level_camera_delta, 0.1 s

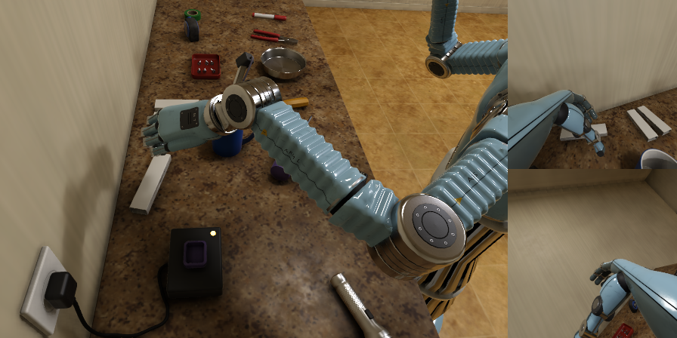R 273 281 910, -71 18 -68, -70 -30 65, 108, tips 16 23 126, 25 155 127, 7 155 127, -11 156 122, -28 156 103. L -102 502 530, 18 83 53, 98 -20 -2, 58, tips 16 -52 128, 25 -126 127, 6 -127 127, -11 -127 122, -27 -130 106. Camera 655, 6 75 66, 100 -8 0

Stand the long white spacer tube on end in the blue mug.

R500500500500500500500 L483518514483506507501t500500499i500500500m500500500r500500500l500500500
